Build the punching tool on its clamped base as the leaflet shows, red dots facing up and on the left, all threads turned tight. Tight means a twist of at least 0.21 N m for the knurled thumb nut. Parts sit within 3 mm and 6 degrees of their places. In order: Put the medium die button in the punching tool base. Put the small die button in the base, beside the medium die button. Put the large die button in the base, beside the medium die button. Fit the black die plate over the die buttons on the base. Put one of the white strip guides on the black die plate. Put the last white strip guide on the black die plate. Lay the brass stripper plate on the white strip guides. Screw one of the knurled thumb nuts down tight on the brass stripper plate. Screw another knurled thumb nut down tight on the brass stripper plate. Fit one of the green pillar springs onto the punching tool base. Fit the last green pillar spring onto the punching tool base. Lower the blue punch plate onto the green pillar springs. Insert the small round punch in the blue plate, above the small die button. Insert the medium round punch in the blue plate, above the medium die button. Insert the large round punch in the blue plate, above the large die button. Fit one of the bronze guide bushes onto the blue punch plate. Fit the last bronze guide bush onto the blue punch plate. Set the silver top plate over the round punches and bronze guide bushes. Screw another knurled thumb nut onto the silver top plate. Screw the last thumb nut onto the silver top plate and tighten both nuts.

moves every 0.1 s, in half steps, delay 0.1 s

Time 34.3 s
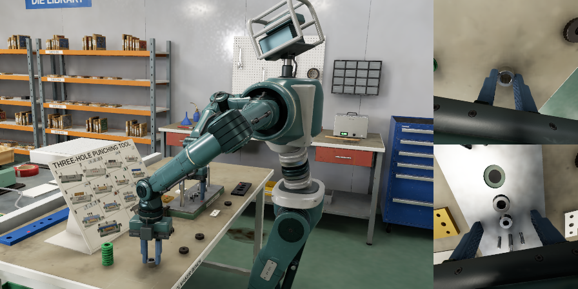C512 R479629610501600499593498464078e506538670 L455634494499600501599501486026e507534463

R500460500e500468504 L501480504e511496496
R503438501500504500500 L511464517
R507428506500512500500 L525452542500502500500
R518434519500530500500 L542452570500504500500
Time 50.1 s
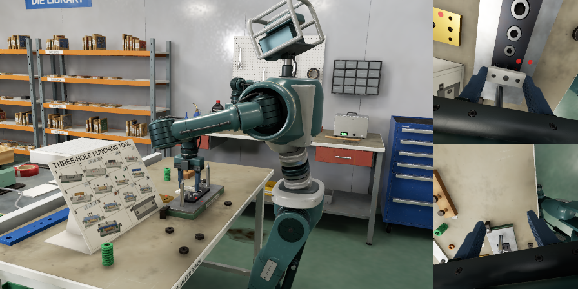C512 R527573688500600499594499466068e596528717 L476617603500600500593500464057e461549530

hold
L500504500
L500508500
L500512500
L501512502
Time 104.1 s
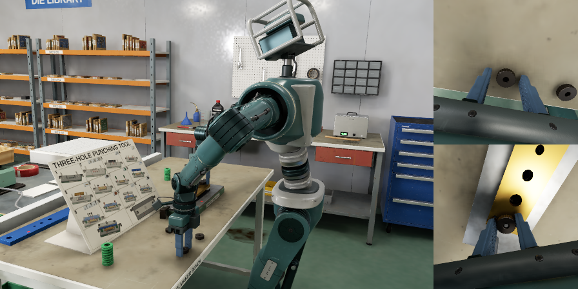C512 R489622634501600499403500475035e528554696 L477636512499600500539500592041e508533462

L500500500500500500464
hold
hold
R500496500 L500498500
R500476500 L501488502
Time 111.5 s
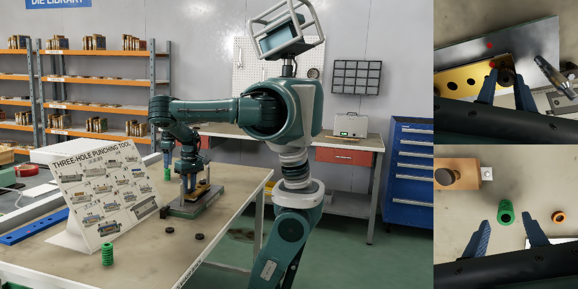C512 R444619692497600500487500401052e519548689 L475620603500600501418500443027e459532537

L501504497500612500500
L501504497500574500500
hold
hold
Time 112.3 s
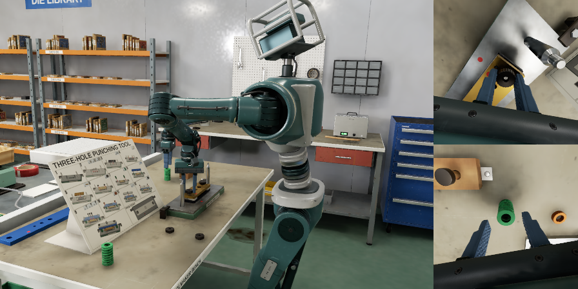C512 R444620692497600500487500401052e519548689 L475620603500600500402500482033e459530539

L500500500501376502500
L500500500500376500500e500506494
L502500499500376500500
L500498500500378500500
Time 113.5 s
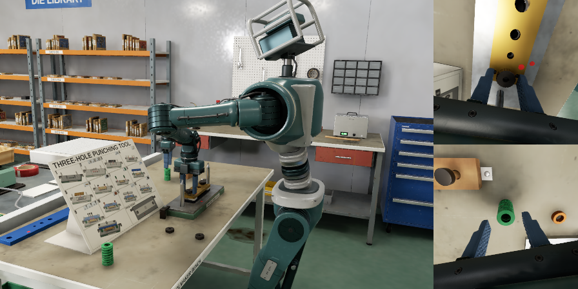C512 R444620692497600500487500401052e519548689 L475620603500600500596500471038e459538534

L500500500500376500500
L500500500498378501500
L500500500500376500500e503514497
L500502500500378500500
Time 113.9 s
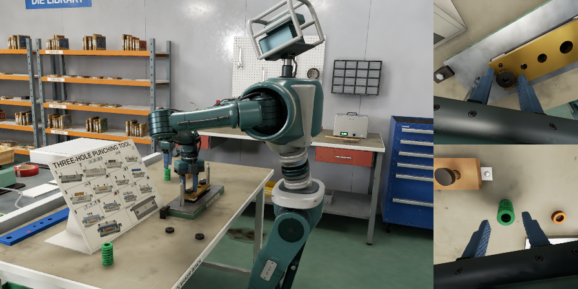C512 R444619692497600500487500401052e519548689 L476620603501600500582500557038e460542533

L500500500500380500500
L500502500498378501500
L500500500498378501500
L500500500500378500500e503514497
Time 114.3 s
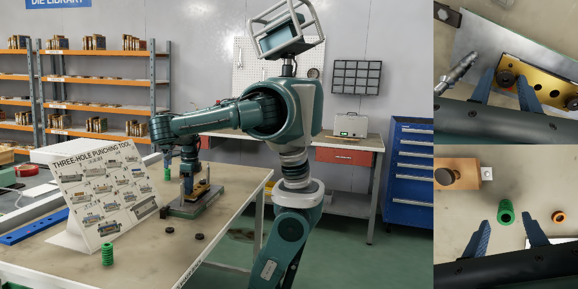C512 R444620692497600500487500401052e519548689 L475620603501600500508500600038e460546532

L500500500501376502500
L500500500499378503500
L500500500500386500500
L500500500500426500500
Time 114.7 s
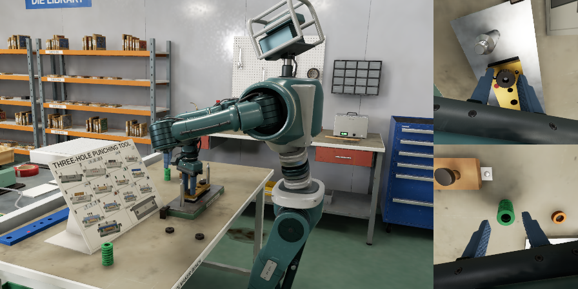C512 R444620692497600500487500401052e519548689 L476620603500600500428500569038e461550531

hold
L501500502500496500500
hold
L500500500500508500462
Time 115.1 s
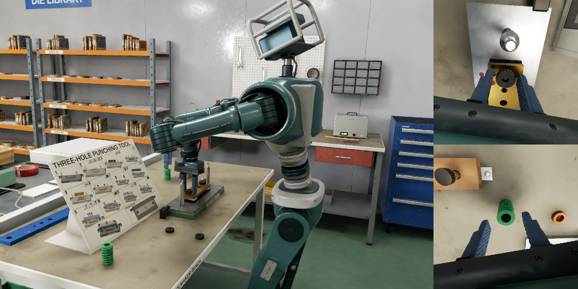C512 R444619692497600500487500401052e519548689 L475620603500600500414500551038e462552530

L500500500500550500500
L500500500500596500500e494478507
L500500500500618500500
L500500500500622500500
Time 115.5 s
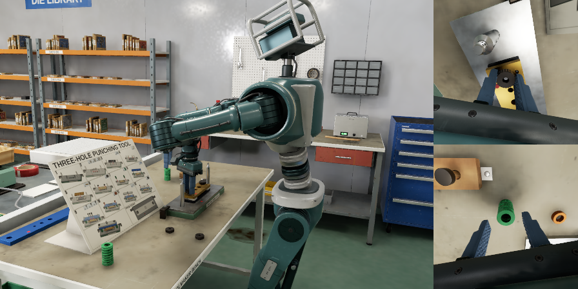C512 R444619692497600500487500401052e519548689 L476620603500600500445500584027e461550531

L500500500500624500500
L500500500499624498500
L500500500499624498500e495476510
L500500500500624500500
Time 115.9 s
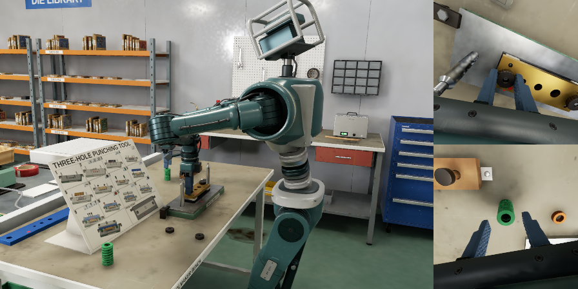C512 R444619692497600500487500401052e519548689 L476620603500600500530500595027e460546532

L500500500500622500500
L500500500499624498500
L500500500499622498500
L500500500500624500500
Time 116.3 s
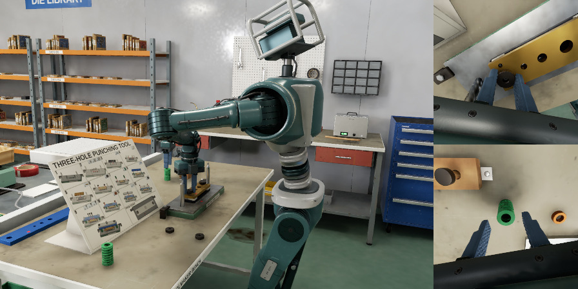C512 R444619692497600500487500401052e519548689 L476620603500600500593500536027e460542533

L500500500500624500500e497478510
L500500500499622498500
L500500500499622498500
L500500500499624498500
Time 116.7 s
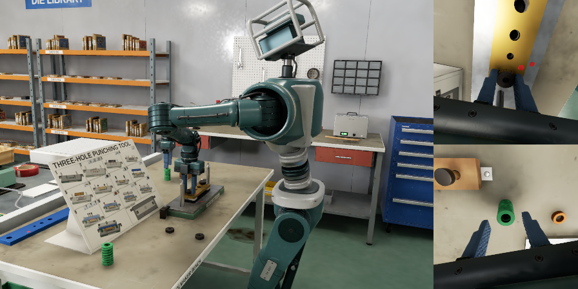C512 R444620692497600500487500401052e519548689 L475620603500600500587500451027e459538535

L500500500499622498500
L500500500499622498500
L500500500499624498500e499480509
L500500500499624498500
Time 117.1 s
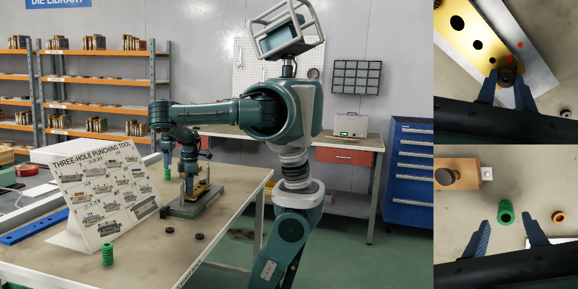C512 R444619692497600500487500401052e519548689 L475620603500600501517501401027e459536536

L500500500499624498500
L500500500499622498500
L500500500499622498500
L500500500500624500500
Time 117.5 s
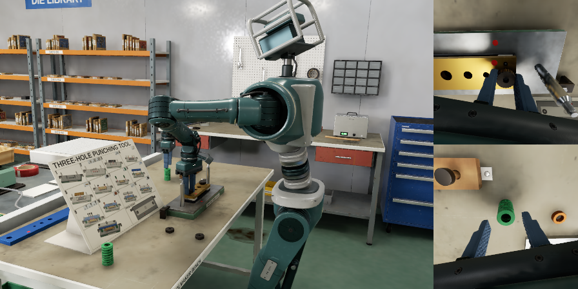C512 R444620692497600500487500401052e519548689 L475620603500600501433501425027e459533537

L500500500500622500500
L499500498500614500500
L499500498500574500500
L499500498500530500500
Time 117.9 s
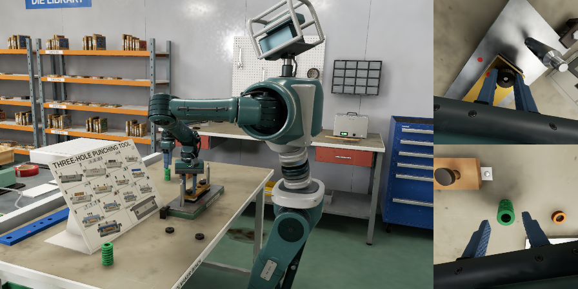C512 R444620692497600500487499401052e519548689 L476621603500600501400500498027e459531538

hold
hold
L500500500500450500511e499498503
L500500500498402501500
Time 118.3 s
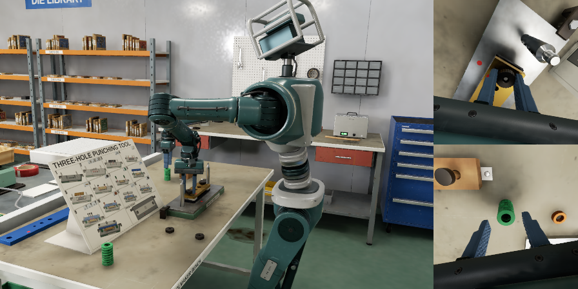C512 R444620692497600500487499401052e519548689 L476621603500600501400500501027e459531538

L500500500500380500500
L500500500500378500500
L500500500500376500500e500508494
L500500500500378500500
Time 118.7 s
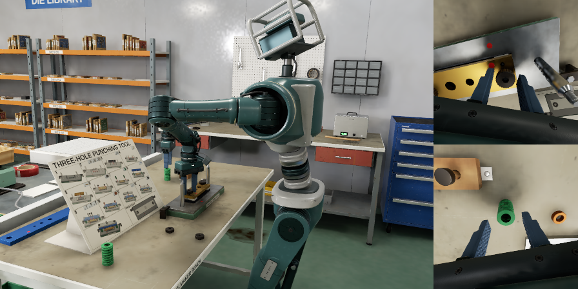C512 R444619692497600500487500401052e519548689 L475620603500600500435500424038e459533537

L500500500500378500500
L500500500500378500500
L500500500500376500500
L500502500500376500500e500510496
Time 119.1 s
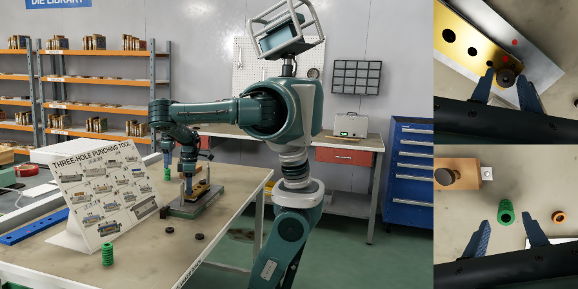C512 R444620692497600500487500401052e519548689 L475620603501600500517500401038e459535536

L500500500500376500500
L500500500498376501500
L500500500498376501500
L500500500501378502500
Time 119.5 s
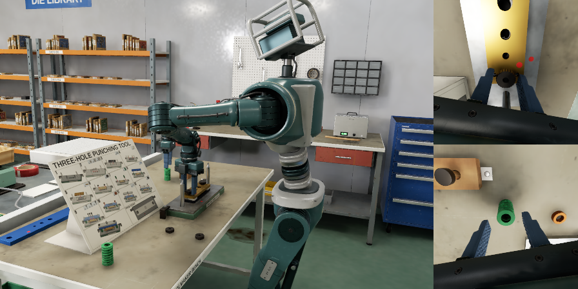C512 R444620692497600500487500401052e519548689 L475621603501600500588499452038e459538535

L500500500501378502500e502512493
L500500500500376500500
L501500502500378500500
L500500500500378500500
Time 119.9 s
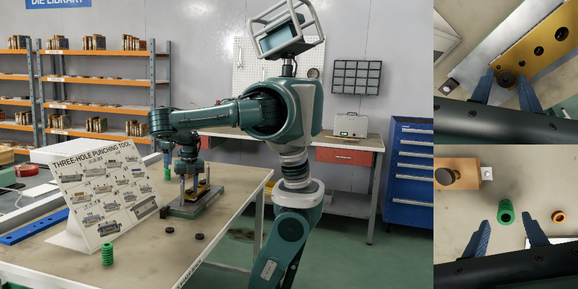C512 R444619692497600500487500401052e519548689 L475621603501600501592499538038e460541534

L500500500498378501500e502516495
L500500500498376501500
L500500500498376501500
L500500500500376500500e503516492
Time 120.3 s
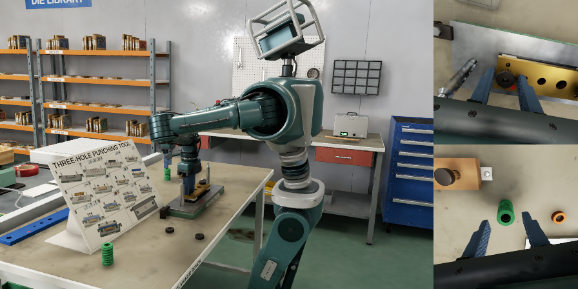C512 R444620692497600500487500401052e519548689 L475620603500600500530500596038e460545532

L500500500501376502500
L500500500501378502500
L500500500500378500500e505518496
L500500500500384500500
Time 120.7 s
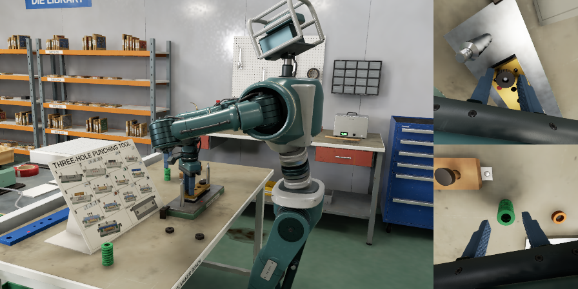C512 R444619692497600500487500401052e519548689 L475620603500600501444500583038e461549531

L500500500500426500500
L502502499500472500500
hold
hold
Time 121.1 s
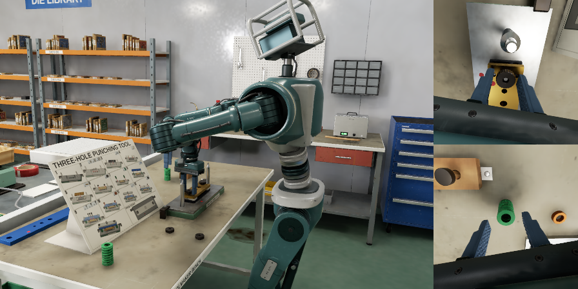C512 R444620692497600500487500401052e519548689 L475621603500600501414500551038e462551530

L500500500500546500462
L500500500500592500500
L500500500500614500500
L500500500499614498500e494474511
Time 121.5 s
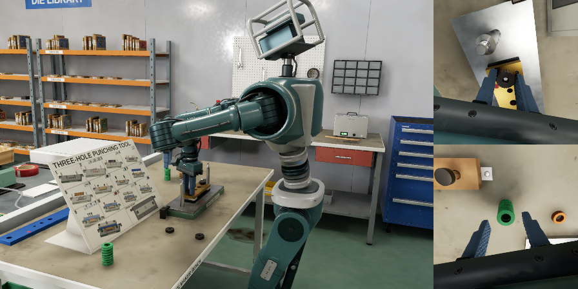C512 R444620692497600500487500401052e519548689 L475621603500600501442500581028e461550530

L500500500499614498500
L500500500500616500500
L500500500500616500500
L500500500500616500500
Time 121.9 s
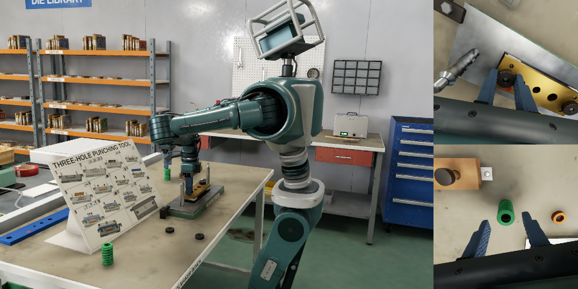C512 R444620692497600500487500401052e519548689 L476621603500600500521500598027e460546532

L500500500500614500500
L500500500500614500500
L500500500502614499500e497480503
L500500500502616499500
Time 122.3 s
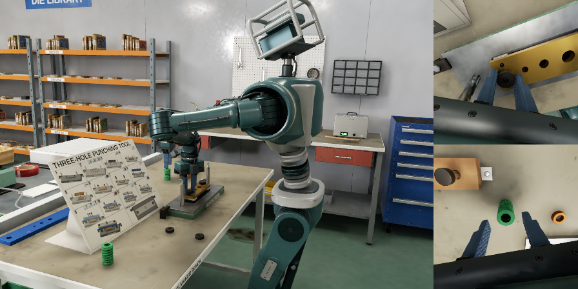C512 R444619692497600500487500401052e519548689 L476621603500600500586500551027e460543533

R500500500 L500500500500614500500
L500500500499612498500
L500500500499614498500
L500500500499616498500
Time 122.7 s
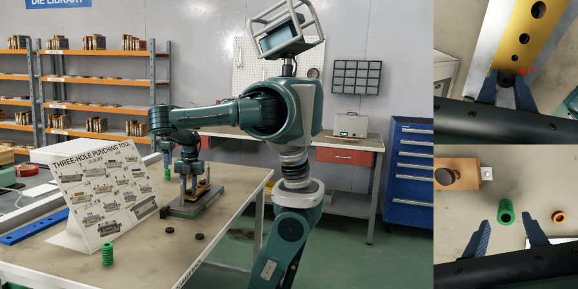C512 R444619692497600500487500401052e519548689 L475621603500600500596500471027e459539534

L500500500499614498500e498482505
L500500500499614498500
L500500500499616498500
L500500500499616498500
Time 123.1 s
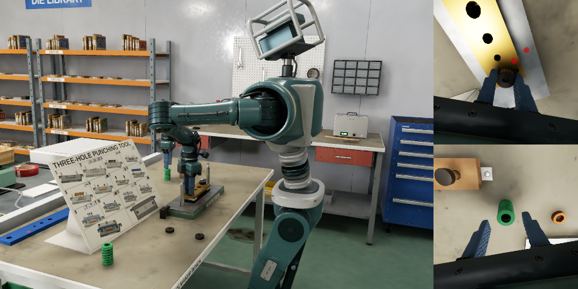C512 R444619692497600500487500401052e519548689 L475621603500600501544501410027e459536536

L500500500499614498500
L500500500499612498500e500484511
L500500500499614498500
L500500500500614500500
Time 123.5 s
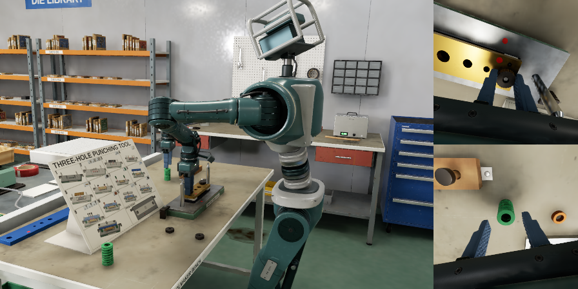C512 R444619692497600500487500401052e519548689 L475621603500600501463501407027e459534537

L500500500500614500500
L500500500500616500500
L500500500500616500500
L499500498500608500500
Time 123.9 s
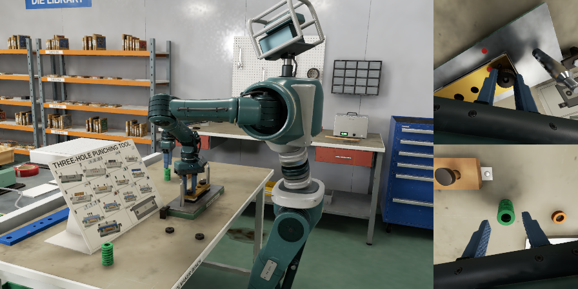C512 R444619692497600500487500401052e519548689 L475621603500600501407500464027e459532538

L499500498500568500500
hold
L500500500500504500500
hold
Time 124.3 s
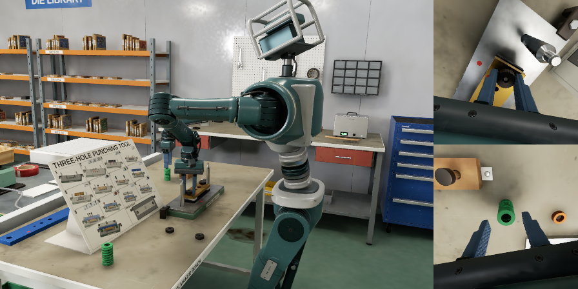C512 R444619692497600500487499401052e519548689 L476621603500600501400500504027e459531539

L499500498500492500511
L499500498500450500500e499500498
L500500500500406500500
L501500502500384500500
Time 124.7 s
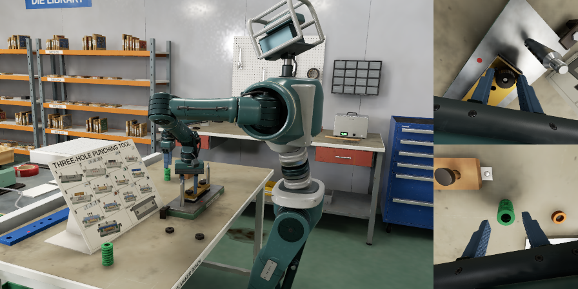C512 R444619692497600500487500401052e519548689 L475621603500600500402500481038e459531538

L500500500500376500500e500510494
L500500500500374500500
L500500500500376500500
L500502500500376500500
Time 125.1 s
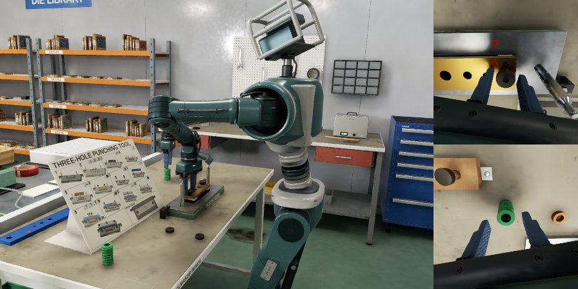C512 R444619692497600500487500401052e519548689 L476621603500600501453501412038e459533537

L500500500500376500500e500506494
L500500500500376500500
L500500500498378501500
L500502500498376501500
